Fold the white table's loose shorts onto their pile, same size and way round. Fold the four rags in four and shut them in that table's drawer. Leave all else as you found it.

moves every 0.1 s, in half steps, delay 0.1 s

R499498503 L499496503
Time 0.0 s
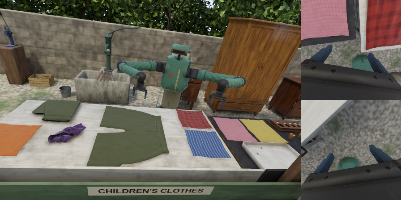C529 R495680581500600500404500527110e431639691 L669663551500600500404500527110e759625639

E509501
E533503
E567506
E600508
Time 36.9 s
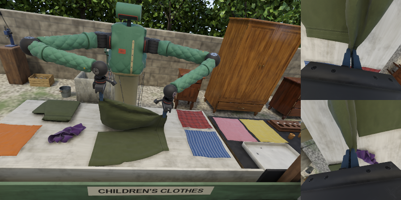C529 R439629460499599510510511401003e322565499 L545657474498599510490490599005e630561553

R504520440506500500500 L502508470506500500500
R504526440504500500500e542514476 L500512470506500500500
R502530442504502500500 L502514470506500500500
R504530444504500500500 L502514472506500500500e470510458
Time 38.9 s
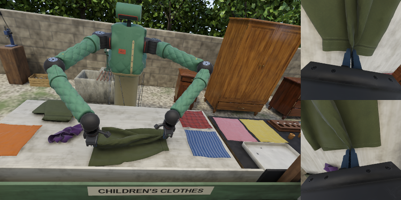C529 R444674407498596526510526404003e361588485 L548679447497597526490474596005e612573531

R500544482 L500514498
R498534490 L498510500
R496514496 L498502502
hold
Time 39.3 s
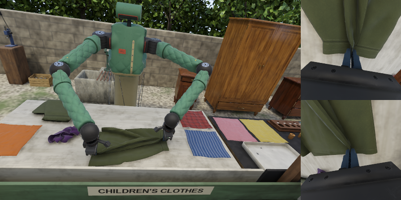C529 R444685403498597526510526404003e368593484 L548684446497597526490474596005e611575530

R498496502
hold
hold
R496498498 L500498494
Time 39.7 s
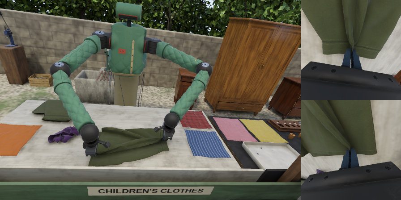C529 R444684403498597526510526404003e368593484 L548684446497597525490474596005e611575530

R496496494 L502496488
R496496492 L502494486
R496496494500500500509 L502494490500500498510
R498496498498500500500 L500494496498500498506
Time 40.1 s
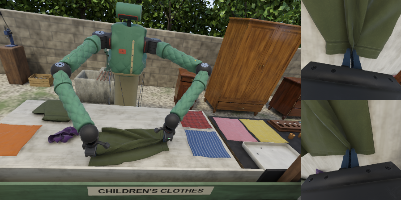C529 R444685401498597526510526404003e370593484 L549683443497597526490474596005e609576529

R498494500494500500520 L500494498496500498509
R498494500494500500500 L498492498494500500500
R498494500494500500511 L498494500494500500522
R498494500494500500500 L500494500494500498500
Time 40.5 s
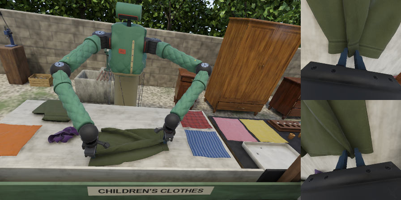C529 R444684400498597523510523403032e368593484 L549683442497597523490477597032e610575530

R498494500494500500511 L498496500494500498512
R498494500494500498500 L498494500494500500500
R498494500494500498500 L498494500494500500500
hold
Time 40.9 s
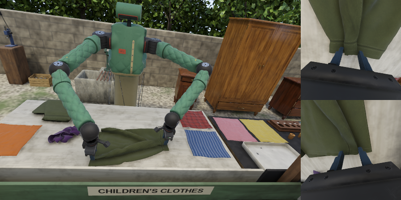C529 R444684400498598518510518402045e366592485 L549683442498598518490481598045e612575531

hold
hold
L498498502
hold
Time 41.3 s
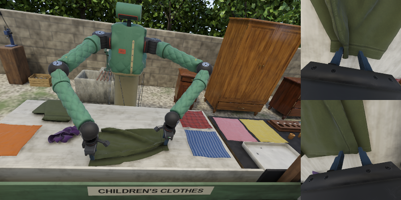C529 R444683400498598518510518402045e366592485 L549683442498598517490482598045e612575531

hold
R498494504
hold
hold
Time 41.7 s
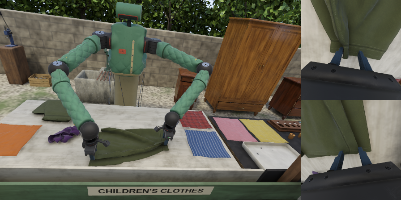C529 R444683400498598518510518402045e365592485 L549683442498598517490482598045e612575531

hold
R502496486494500500507 L500496486494500498506
R502496468488500498516 L502494470488500498515e480504480
R502492464484502498500e534502494 L502492462484500498500e480502480
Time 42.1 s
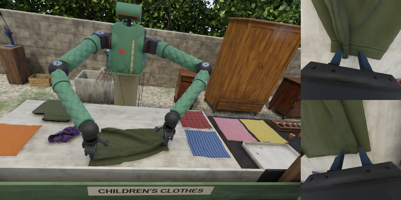C529 R444683399498599516510516402051e366592484 L549683440498599516490484598051e611575531

R500486468482504498504 L502488462482498498504
R500474478486508500500 L502478472486492498500
R496466490492514500503 L504466482490486498504
R496450496494518500500 L504450488494482498500
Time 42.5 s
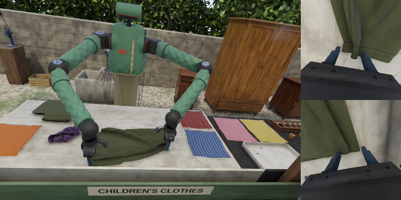C529 R445680391499600504506504400068e365588484 L550680432499600504485496599068e612572531

R496440496494518500500 L504440492496482498500
R496442498496514500500 L504442494496486500500e494482492
R496458502498508498500 L504456500496490500500
R498474502498504498500 L502472500
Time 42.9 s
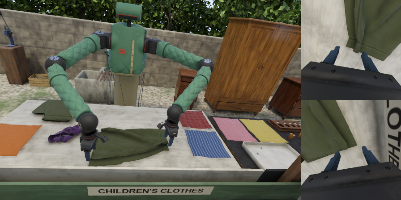C529 R444669390500600501494501400068e361583484 L552669430500600500474500597068e614567533

R498490502498502500503
hold
hold
hold
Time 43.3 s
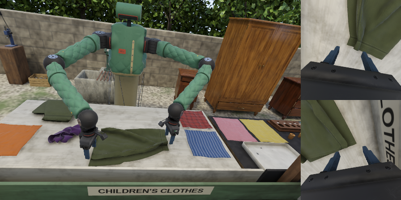C529 R444667390500600500492500400071e361583484 L552667430500600500473500596068e614566533

hold
hold
hold
R504498506500492500500 L496502506500504500500
R510498508500482500500e534506492 L494510512500506500500
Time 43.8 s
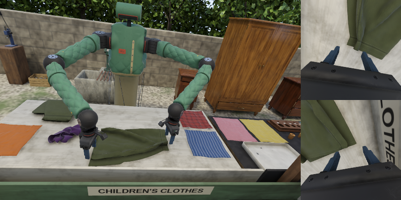C529 R444667390500600500493500400071e361583484 L552667430500600500473500596068e614567533

R516498512500474500500 L492516514500508500500
R518498514500470500500 L492516514500510500500
R520500516500468500500 L492518514500512500500
R520498516500468500500 L492520514500512500500
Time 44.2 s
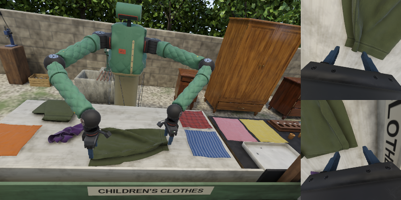C529 R448667392500600500513500401071e363582483 L551671432500600500480500598068e614569533

R518498516500468500500 L492520510500512500500
R518498516500468500500 L494522508500512498500
R518498514500468500500e534508494 L496522506500508498500
R520498514500468498500e536510492 L498522502500504500500
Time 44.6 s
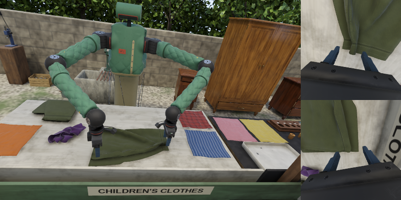C529 R453668395500600500537500407071e364582483 L550676434500600500489500599068e614571533

R520498514500468498500e536510492 L500524500
R520500516500466500500 L500524500
R520498516500468500500 L498520500e480518482
R520498516500468500500 L498514496e478516480
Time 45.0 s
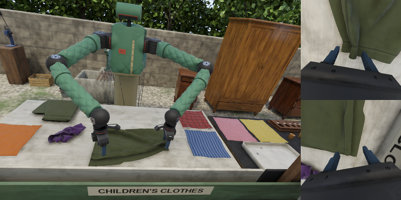C529 R458668398500600500559500419071e366582483 L550682434500600500490500599068e612574532

R520498516500468500500 L500508488e474516476
R518498514500468500500 L500504480
R518500514500468500500 L500504476
R520500516500466500500 L500504472
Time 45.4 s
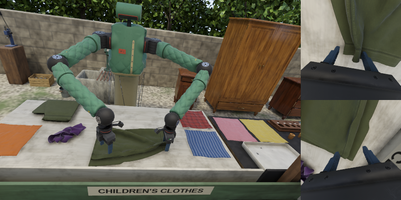C529 R462668401500600500577500436071e368582482 L550685430500600500490500599068e609575529

R520498516500468500500 L502504472
R520498516500468500500 L502506474
R520498516500468500500 L500506482
R520498516500468500500e534508496 L500502488
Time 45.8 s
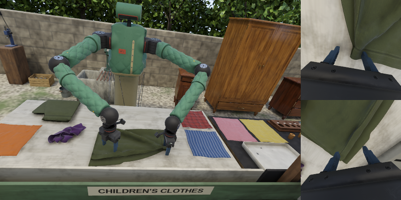C529 R467669404500600500590500457071e371583482 L551687424500600501489499599068e606578526

R518498514500468498500e534504494 L500494494
R518496514500468498500e532510496 L498486500498498500500
R518496514500468500500 L496478502
R520498516500468500500 L496474502500498500500
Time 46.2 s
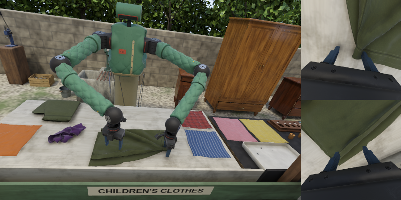C529 R472669406500600500598500480071e373582481 L551686423500600500489500599068e606577526

R520500516500468500500 L496466502e486494486
R520500514500468500500 L496462502500496498500
R516498512500474500500 L496462500
R510496510500482500500 L496472502
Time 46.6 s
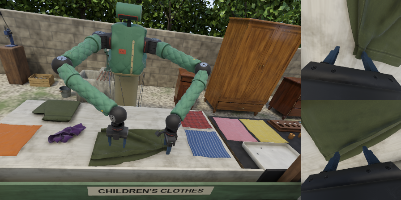C529 R476669409500600500600500504071e375583481 L550679423500600500487500599068e607573526

L498482502
hold
R496498502500500498500
R498498502
